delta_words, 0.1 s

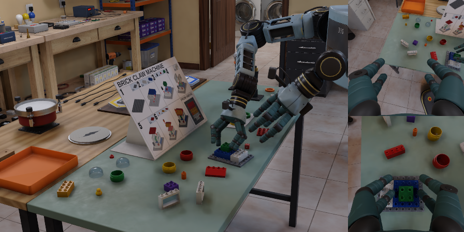R 152 613 1373, -35 81 -47, -80 0 60, 53, tips 19 -35 131, 19 35 131, -19 33 131, -19 -32 131. L 203 411 1026, -67 72 19, 27 0 96, 85, tips 19 50 131, 19 -51 131, -19 -50 131, -19 50 131. Base. Camera 669, -1 35 94, 100 4 0

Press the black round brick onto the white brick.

R up 13 open 1t500500500i500500500m500501500r500499500 L right 0 open 1t500500500i500500500m500500500r500500500
